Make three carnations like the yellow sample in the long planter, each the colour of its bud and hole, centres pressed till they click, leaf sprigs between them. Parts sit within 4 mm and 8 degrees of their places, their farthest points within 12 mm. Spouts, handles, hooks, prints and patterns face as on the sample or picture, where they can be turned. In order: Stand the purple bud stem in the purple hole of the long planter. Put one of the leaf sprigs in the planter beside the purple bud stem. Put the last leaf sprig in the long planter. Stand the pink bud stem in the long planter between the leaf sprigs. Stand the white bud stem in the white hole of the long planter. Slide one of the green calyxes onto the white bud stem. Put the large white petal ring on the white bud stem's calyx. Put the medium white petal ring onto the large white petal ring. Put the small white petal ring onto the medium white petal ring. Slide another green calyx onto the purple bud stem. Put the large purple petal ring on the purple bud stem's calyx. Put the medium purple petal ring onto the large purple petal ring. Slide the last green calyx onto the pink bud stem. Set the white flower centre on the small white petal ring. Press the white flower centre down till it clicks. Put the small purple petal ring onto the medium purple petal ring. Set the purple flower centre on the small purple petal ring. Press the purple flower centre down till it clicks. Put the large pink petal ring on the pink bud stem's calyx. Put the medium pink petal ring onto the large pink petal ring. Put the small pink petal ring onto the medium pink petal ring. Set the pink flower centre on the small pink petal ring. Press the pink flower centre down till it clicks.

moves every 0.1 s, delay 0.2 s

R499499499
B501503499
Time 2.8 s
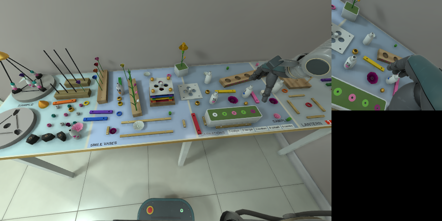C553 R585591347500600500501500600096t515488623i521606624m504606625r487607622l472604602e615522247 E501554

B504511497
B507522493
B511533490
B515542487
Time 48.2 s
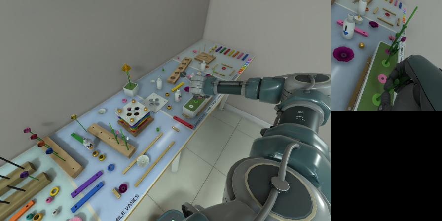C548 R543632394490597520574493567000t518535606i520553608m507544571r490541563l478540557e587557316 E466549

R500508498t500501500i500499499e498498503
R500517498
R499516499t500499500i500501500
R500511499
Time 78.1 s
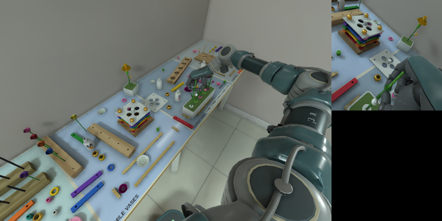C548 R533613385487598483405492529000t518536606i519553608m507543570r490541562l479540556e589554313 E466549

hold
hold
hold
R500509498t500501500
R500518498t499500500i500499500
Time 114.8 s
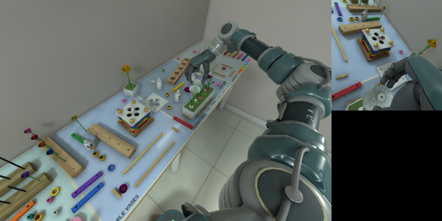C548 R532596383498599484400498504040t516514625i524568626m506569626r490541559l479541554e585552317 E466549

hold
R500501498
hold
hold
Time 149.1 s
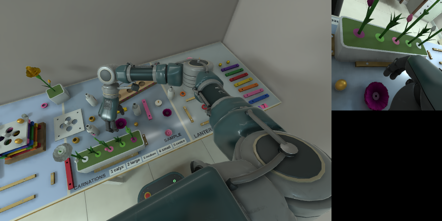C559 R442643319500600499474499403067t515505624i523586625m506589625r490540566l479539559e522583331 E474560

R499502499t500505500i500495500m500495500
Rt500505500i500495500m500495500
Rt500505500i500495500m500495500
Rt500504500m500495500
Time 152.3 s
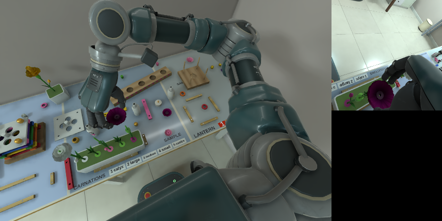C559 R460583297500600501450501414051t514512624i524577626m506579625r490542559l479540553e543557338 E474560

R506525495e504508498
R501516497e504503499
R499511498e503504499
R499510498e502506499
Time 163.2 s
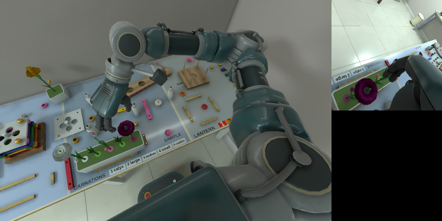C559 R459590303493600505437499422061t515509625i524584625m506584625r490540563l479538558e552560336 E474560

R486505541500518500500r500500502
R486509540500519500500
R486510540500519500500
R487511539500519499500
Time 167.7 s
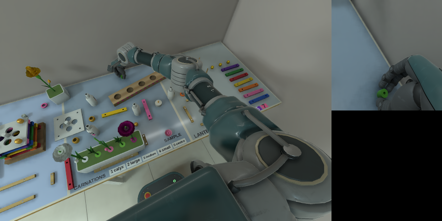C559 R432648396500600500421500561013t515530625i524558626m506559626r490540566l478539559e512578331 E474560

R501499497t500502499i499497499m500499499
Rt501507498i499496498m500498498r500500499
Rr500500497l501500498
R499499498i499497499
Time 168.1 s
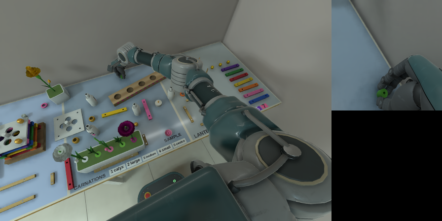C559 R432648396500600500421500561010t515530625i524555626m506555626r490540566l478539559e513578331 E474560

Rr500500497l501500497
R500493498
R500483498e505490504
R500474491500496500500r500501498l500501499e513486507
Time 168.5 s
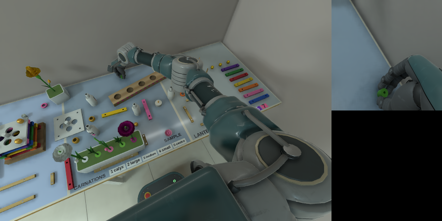C559 R432647396500600500421500561009t515532625i524556626m506555625r490540562l479539556e513578331 E474560

R500468478500488500500
R500469466500483500500
R498475458500481500500
R495479453499481500500
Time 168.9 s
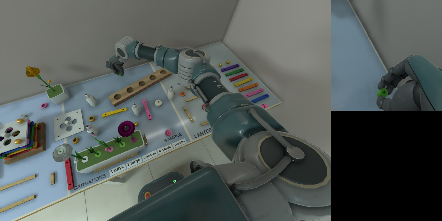C559 R432635388500600500413500548009t515532625i524556626m506555625r490541561l479540555e522573335 E474560

R493481452499481500500
R492481453499481500500
R490480453499481499500e502493502
R489479454499481499500e497492502
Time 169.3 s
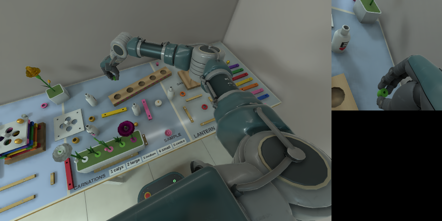C559 R430627371500600500403500525009t515532625i524556626m506555625r490541561l479540555e529572335 E474560

R488479455499481500500e495494501
R488478455499481500500
R489477455499481500500
R490477455499481500500
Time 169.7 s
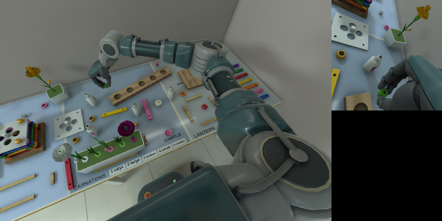C559 R424617350500600499400500494009t515532625i524556626m506555625r490541561l479540555e527568336 E474560

R491477455500481499500
R493477455500482499500
R495477455499482500500e486492500
R498478455499481500500e487491500
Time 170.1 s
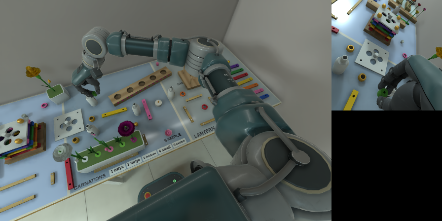C559 R421608333501600500405501469009t515532625i524556626m506555625r490541561l479540555e522566337 E474560

R502479454500481499500e488491500
R507480454500482499500
R512481455499482500500
R518483457499481500500
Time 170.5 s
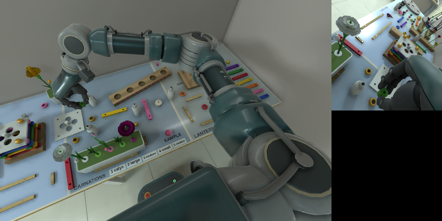C559 R421597311501600500419501441009t515532625i524556626m506555625r490541561l479540555e518561337 E474560

R524486459500481499500
R528488460500482499500e503496501
R531491462499482499500
R525495472499486499500
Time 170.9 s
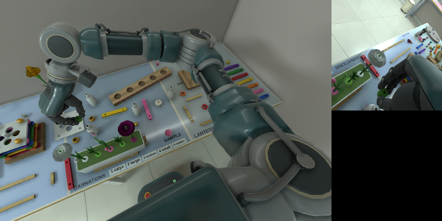C559 R430591296501600500436501423009t515532625i524556626m506555625r490541561l479540555e518560337 E474560

R512500487500493499500
hold
hold
hold
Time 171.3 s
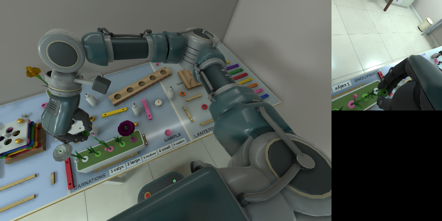C559 R438589286502600500450501413009t515532625i524556626m506555625r490541561l479540555e518561337 E474560

hold
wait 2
R499501499
hold
hold
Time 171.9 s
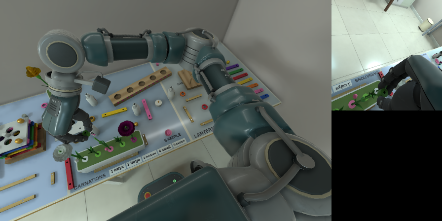C559 R438590287502600500450501413009t515532625i524556626m506555625r490541561l479540555e518561337 E474560

hold
R503506498499500500500
R506512497498500499500
R505513498498500499500
R501511499
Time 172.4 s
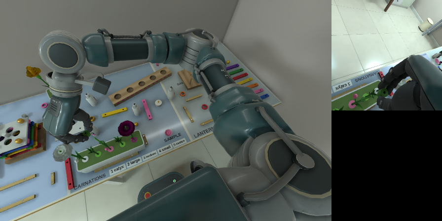C559 R439592286503600499450500413009t515532625i524556626m506555625r490541561l479540555e520563337 E474560

R499511498
R499510498
R499506499
R500502499
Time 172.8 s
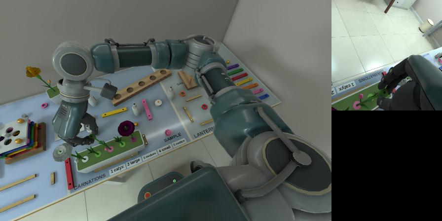C559 R439597286503600497450499413009t515532625i524556626m506555625r490541561l479540555e521566337 E474560

hold
hold
R499514499t500505499i500497499m500499500
R499527499t500502500i500499500
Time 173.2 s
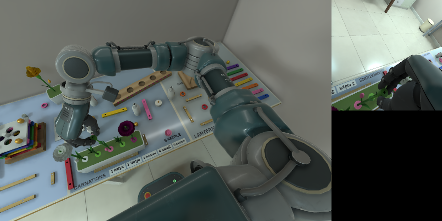C559 R439598286503600497450499413009t515532625i524556626m506555625r490541561l479540555e521566336 E474560

R499527499t500499500i500501500m500501500
R499517499t500499500i499502500e503506499
R500508498t500498500i499502500m500502500
Rt500497500i500503500m500503500
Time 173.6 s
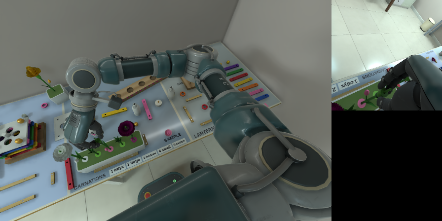C559 R439608286503600497450499413012t514530625i524557626m506557626r490541561l479540555e522571335 E474560

R500498498t500495500i500507500m500508500r500500501l500500501
R499495499t501491499i500513499m500513499r500500502l500500502
R499485499t501487500i500516500m500516500r500499504
R499476499t501487500i500515500m500515500l500500502
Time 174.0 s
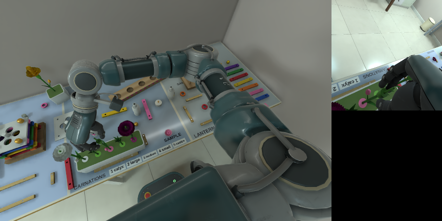C559 R439607286503600497450499413024t514525625i524564626m506564625r490541562l479540556e522571336 E474560

R500471498t500492500r500500502
R500471500500501500500t500497500m500505500r500500502l500500501
R500469509500507500500
R501470520500515500500l500499501
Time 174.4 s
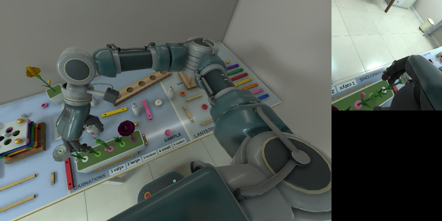C559 R439596286503600497449499414050t515514625i524579626m506579625r490540565l478540558e521565337 E474560

R503477531500518500500e524482505
R503484538500519500500e524487503
R502489540500519499500l501500501e524491502
R502491541500518500500
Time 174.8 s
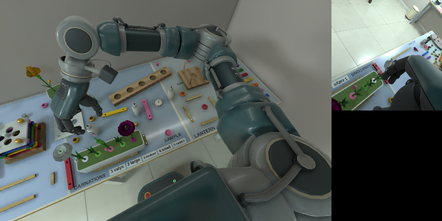C559 R440586299502600496430499429050t515514625i524579626m506579625r490540566l478539559e529558338 E474560

R502491541500518500500
R503492541501518500500
R503494541501518500500
R503495541500519500500
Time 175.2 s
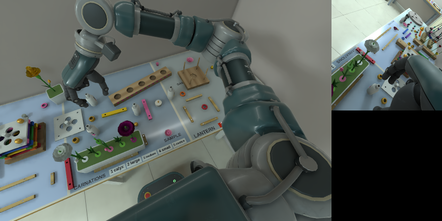C559 R442582318501600496413499451050t515514625i524579626m506579625r490540566l479539560e538556338 E474560

R502496542500519500500
R502499541501518500500
R502506538501518500500e509497499
R502512533501517500500
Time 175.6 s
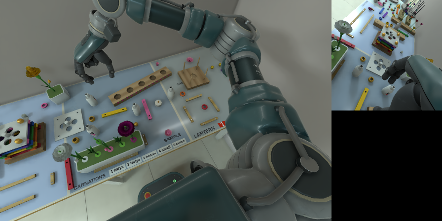C559 R443581339500600495402499480050t515514625i524579626m506579625r490540566l479539560e543554338 E474560

R502509520501511500500
hold
hold
hold
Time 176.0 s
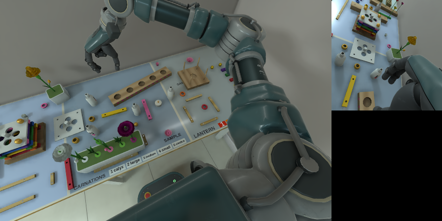C559 R444584346500600496400499493050t515514625i524579626m506579625r490540566l479539560e546554337 E474560

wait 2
B500501500
B499505499
B499511498
B498517497
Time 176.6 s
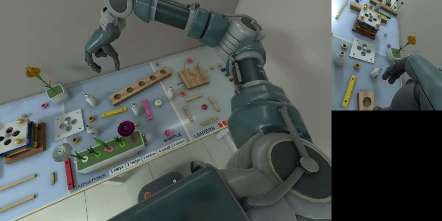C559 R444584346500600496400499493050t515514625i524579626m506579625r490540566l479539560e545554337 E474560

B497523496
B497529495
B497534493
R499500499 B496538492
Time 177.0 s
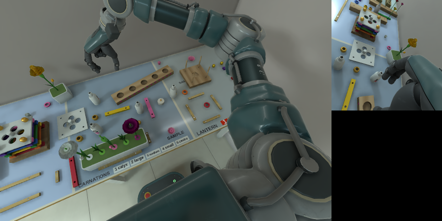C559 R444584346500600496400499493050t515514625i524579626m506579625r490540566l479539560e544554336 E474560

B495543492
B494548491
B494552490
B494555489
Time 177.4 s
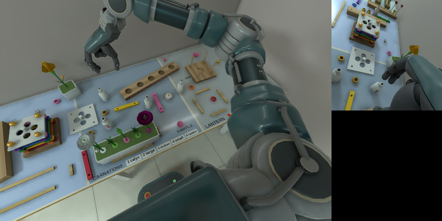C559 R444584346500600496400499493050t515514625i524579626m506579625r490540566l479539560e543554335 E474560

B494559489
B494563488
B493566488
B493568487
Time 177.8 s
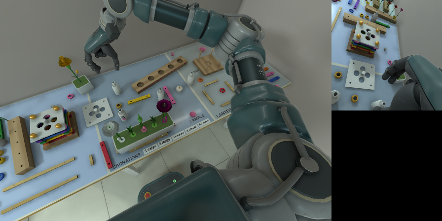C559 R444584346500600496400499493050t515514625i524579626m506579625r490540566l479539560e545554337 E474560

B492569487
B492571486
B492572486
B493573486
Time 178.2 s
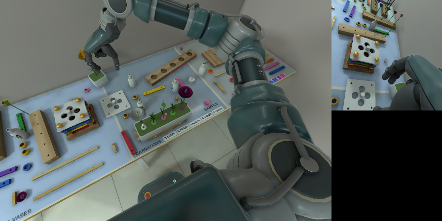C559 R444584346500600496400499493050t515514625i524579626m506579625r490540566l479539560e543554335 E474560

B493573486
B492573486
B492573486
B492572486
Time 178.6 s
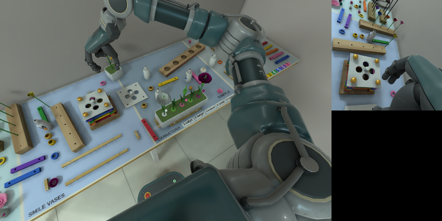C559 R444584346500600496400499493050t515514625i524579626m506579625r490540566l479539560e546554337 E474560

B493570487
B493567487
B493564488
B493562488
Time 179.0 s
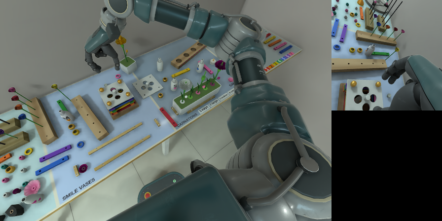C559 R444584346500600496400499493050t515514625i524579626m506579625r490540566l479539560e543554336 E474560

B494559489
B494555489
B494551490
B495547491
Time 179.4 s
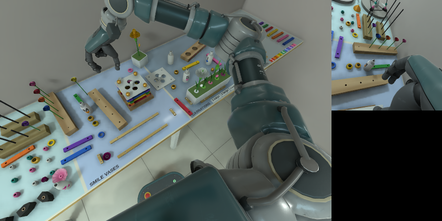C559 R444584346500600496400499493050t515514625i524579626m506579625r490540566l479539560e544555336 E474560

B496542492
B496537493
B496532494
B497527495
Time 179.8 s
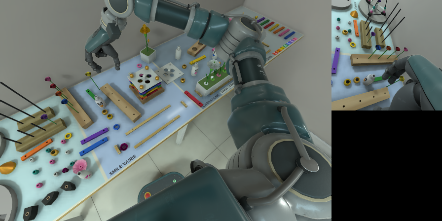C559 R445584346500600496400499493050t515514625i524579626m506579625r490540566l479539560e546554338 E474560

B497522496
B498516497
B499510498
B500505499
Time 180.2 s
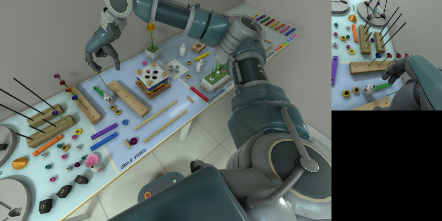C559 R445584346500600496400499493050t515514625i524579626m506579625r490540566l479539560e546555337 E474560

hold
hold
hold
hold
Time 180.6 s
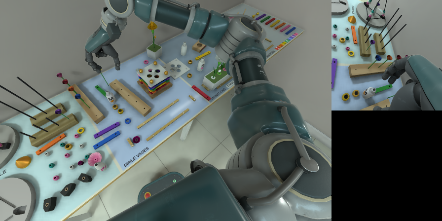C559 R444584346500600496400499493050t515514625i524579626m506579625r490540566l479539560e546555337 E474560

R501494517501508500500
R504491537501515500500
R507501546501518500500
R506515546501519500500
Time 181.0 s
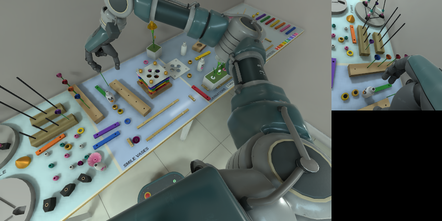C559 R445582354499600496400499504050t515514625i524579626m506579625r490540566l479539560e546553338 E474560

R506524545501519500500
R505528543501518500500
R505531541501518499500e495507500
R504531541502518499500
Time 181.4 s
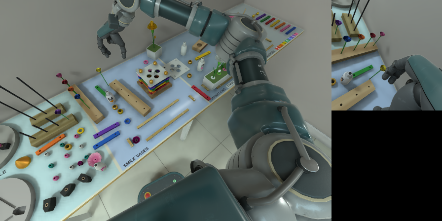C559 R448592374499600497405500532050t515514625i524579626m506579625r490540566l479539560e546556337 E474560

R504531541502518500500
R505532541502519500500
R505531540502519499500
R504533538501518499500
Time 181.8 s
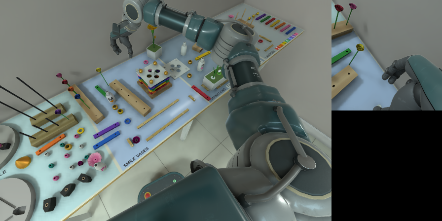C559 R451604391499600498415500553050t515514625i524579626m506579625r490540566l479539560e541560337 E474560

R502539530501518500500
R501542520502517500500
R501529509502511499500e488509498
R500511502
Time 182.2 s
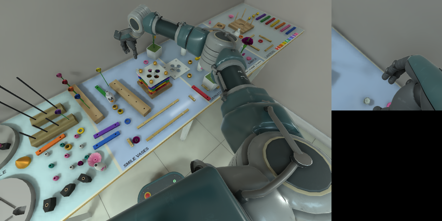C559 R453622407500600499435501576050t515514625i524579626m506579625r490540566l479539560e533566337 E474560

R499501499
hold
hold
hold
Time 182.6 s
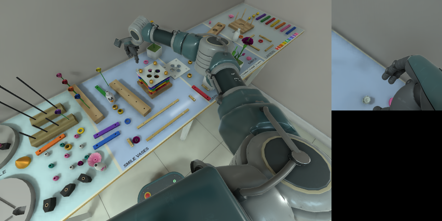C559 R453625408500600500438500579050t515514625i524579626m506579625r490540566l479539560e531566337 E474560

R501513501t500505500i500494500m500495500
R503527504
R502535503t500505500i500494500m500495500
R500534500t500505500i500493500m500495500
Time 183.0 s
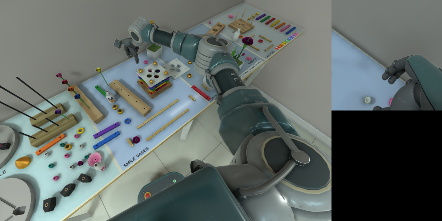C559 R454631409501600500438500579043t515517625i524575626m506576625r490540566l479539560e530569336 E474560

R499529498t500505500i500493500m500495500
R499521498t500505500i500493500m500495500
R500513498t500506500i500493500m500495500
R500506498t500506500i500493500m500495500
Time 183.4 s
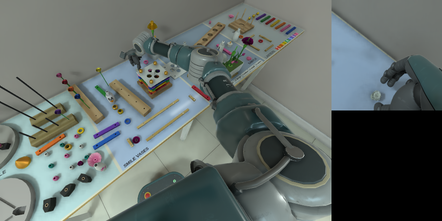C559 R454644409501600500438500579031t515522625i524567626m506570625r490540566l479539560e526576334 E474560

R500502498t500506500i500493500m500495500
Rt500506499i500493499m500495500
Rt500506499i500493499m500495500
Rt500503500m500495500
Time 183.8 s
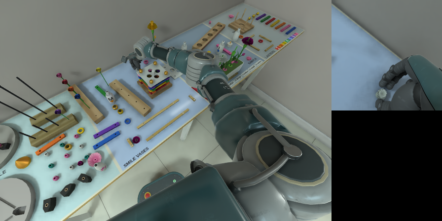C559 R454646409500600500438500579019t515528625i524560626m506565625r490540566l479539560e525577333 E474560

Rt500500499i500499500m500495500
Rm500495500
Rt500501500m500495500
Rt500503500i499497499m500499499
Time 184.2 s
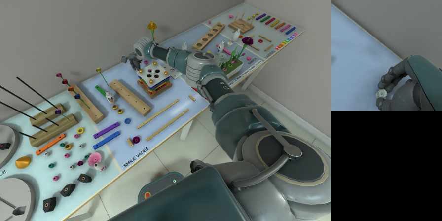C559 R454646409500600500438500579014t515529625i524557626m506559626r490540566l479539560e525577333 E474560

Rt500506499i499496499r500501498l500500498
Rt501507499i499496499m500499499r500500497
Rl500500497
R501498498r500500498
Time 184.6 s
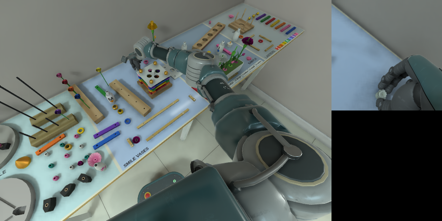C559 R454646409500600500438500579013t515530625i524556626m506558625r490540564l479539558e525577333 E474560

hold
hold
hold
R499492498r499501499l500500499
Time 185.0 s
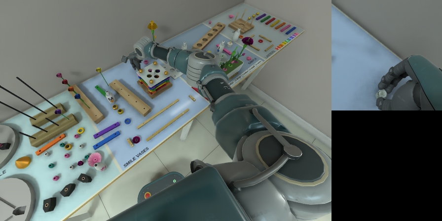C559 R454646409500600500438500579013t515530625i524556626m506558626r491540563l479539556e525576334 E474560

R499485498
R500487498
hold
R500499498
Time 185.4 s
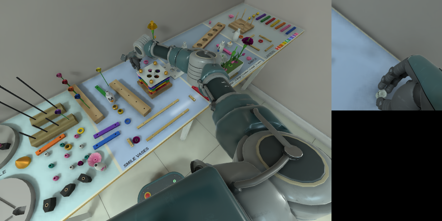C559 R454642409500600500438500579013t515530625i524556626m506558626r490541562l479540556e527575334 E474560

hold
R501496498500499500500
R506477499500495500500e509488504
R513457501500490500500e519480506
R525453502500488500500e527481505
